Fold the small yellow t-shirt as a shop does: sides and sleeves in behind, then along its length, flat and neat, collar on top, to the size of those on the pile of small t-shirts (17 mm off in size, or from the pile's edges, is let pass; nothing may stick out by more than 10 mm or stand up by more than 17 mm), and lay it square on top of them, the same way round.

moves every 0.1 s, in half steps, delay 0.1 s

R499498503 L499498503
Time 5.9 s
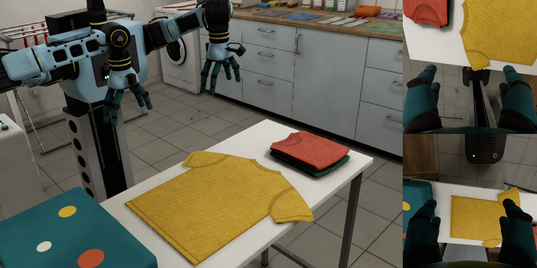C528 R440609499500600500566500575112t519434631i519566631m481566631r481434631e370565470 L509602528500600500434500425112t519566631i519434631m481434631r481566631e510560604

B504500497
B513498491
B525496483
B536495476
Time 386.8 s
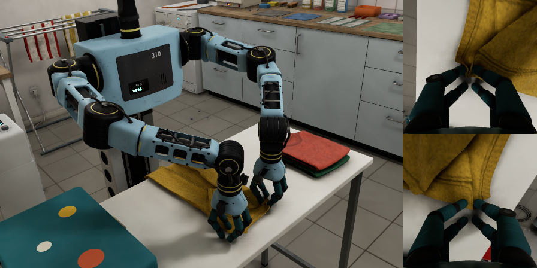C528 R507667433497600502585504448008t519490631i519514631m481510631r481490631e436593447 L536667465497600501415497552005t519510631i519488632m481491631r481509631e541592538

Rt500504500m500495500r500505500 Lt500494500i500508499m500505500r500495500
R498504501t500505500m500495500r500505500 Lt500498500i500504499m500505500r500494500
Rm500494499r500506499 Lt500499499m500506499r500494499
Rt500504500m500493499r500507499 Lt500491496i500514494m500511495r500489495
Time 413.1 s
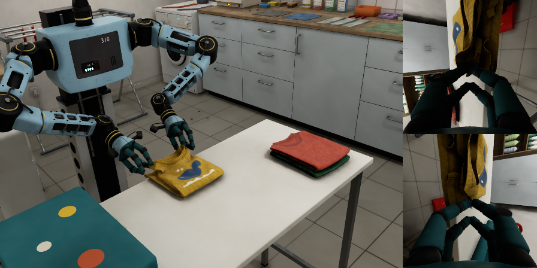C528 R444662506571543444528410467000t519495630i519510631m481505631r481496632e347603500 L477662534545543421472590533000t519505630i519490632m481496631r481504631e498602627

R488498506495500496500 L488500508495500496500
R488498506495500496500 L488498508495500494500
R486500507493500495500 L489500510493500495500
R488502506493500495500 L489500510493500495500
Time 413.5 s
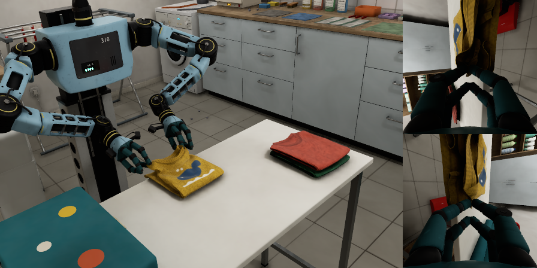C528 R442661507572540443526408469000t519495630i519510631m481505631r481496632e346604501 L475662535546539420474592530000t519505630i519490632m481496631r481504631e498604627

R488504506493500495500 L489504510494500496500
R489504505493500495500 L491504509495500496500
R489506505 L493506508495500496500
R492508506495500496500 L495508507495500496500
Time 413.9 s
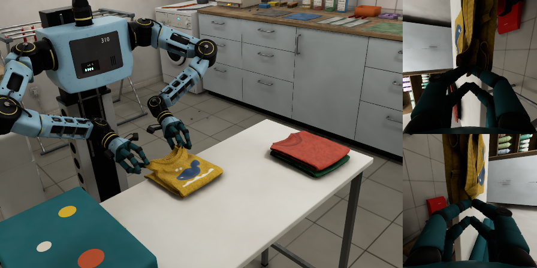C528 R440662507573535441523407473000t519495630i519510631m481505631r481496632e345606501 L474662537547536419476593528000t519505630i519490632m481496631r481504631e497606627

R494506505 L496506505
hold
hold
hold
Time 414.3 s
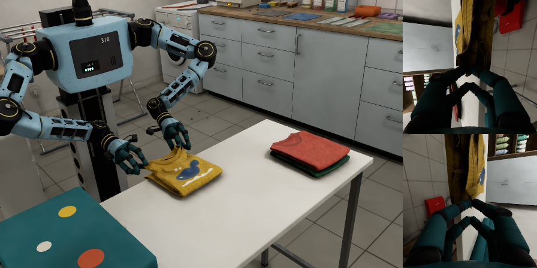C528 R439663508573534441522406474000t519495630i519510631m481505631r481496632e345607501 L474663537547534419477594526000t519505630i519490632m481496631r481504631e497607627

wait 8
Rt500528480i500456462m500458461r500542460 Lt499470479i500546460m500541461r500459461
Rt500514490i500470479m500473478r500527478 Lt499484490i500532478m500527479r500473479
Rt500487501i500502497m500506497r500493497 Lt499512500i500499496m500493497r500506497
Rt500470502i500525500m500530500r500469500 Lt499530501i500475499m500470500r500530500
Rt500467502i500530500m500531501r500468501 Lt499533501i500470499m500468501r500532501
Lt500525500
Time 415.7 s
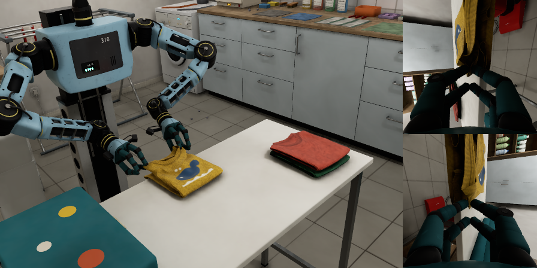C528 R439663508573534441522406474024t519478631i519518631m481517631r481483631e345607501 L474663537547534419477594526024t518522631i519482631m481483631r481517631e497607627

Rt500491500i500513500 Lt500509500i500486500
Ri500504500 Li500496500
Rt500501500
Lt500499500
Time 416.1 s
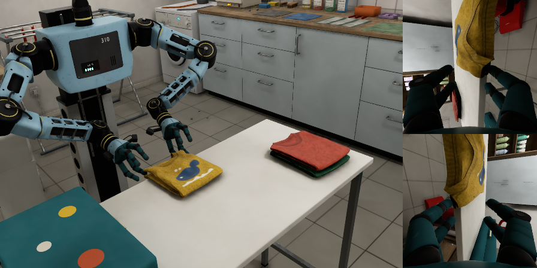C528 R439663508573534441522406474059t519463631i519538631m481536631r481464631e345607501 L474663537547534419477594526059t518538631i519463631m481463631r481537631e497607627

Rm500501500
R496500505 L496502505
R495502507 L495502507
R491504509 L492504511
R492504511 L490502512
R488502513e505502502 L488502513497500499500
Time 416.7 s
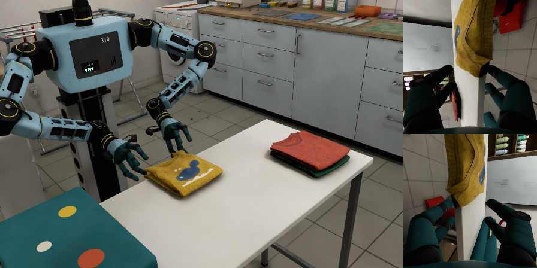C528 R439664509573534441522406474059t519463631i519538631m481537631r481463631e345608502 L473664538547534419478594526058t518537631i519463631m481463631r481537631e497608627

R489502514497500499500 L488502513
R488500515496500497500 L488502515496500497500
R486502516 L488500515e498502496
R486502516496500497500 L486502516496500497500
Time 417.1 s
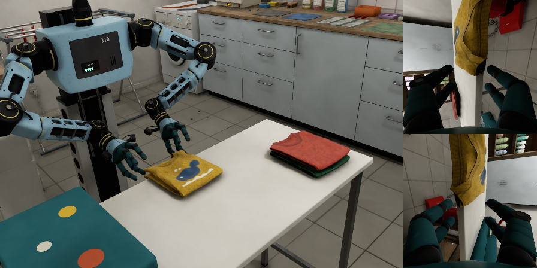C528 R437664511574533441522406475059t519463631i519538631m481537631r481463631e345608502 L471664540547533418478594525058t518537631i519463631m481463631r481537631e496609628

R486502516496500497500 L484500517496500497500
R487502518496500497500 L485502519495500496500
R487502518496500497500 L487502518
R487502518496500497500 L487504518496500497500
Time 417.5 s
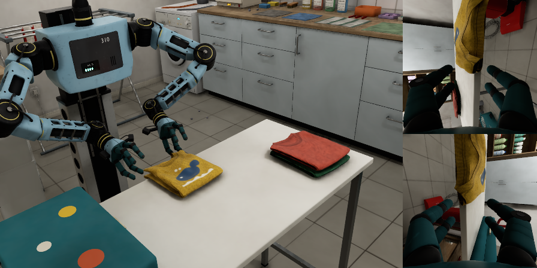C528 R435664513574531440520405477059t519463631i519537631m481537631r481463631e344610503 L469664543548530417480595523058t518537631i519463631m481463631r481537631e496610628

R487502518495500496500 L486504516496500497500
R488504517 L488504515496500497500
R490504516496500497500 L488504515496500497500
R492504515496500497500 L488502513496500497500
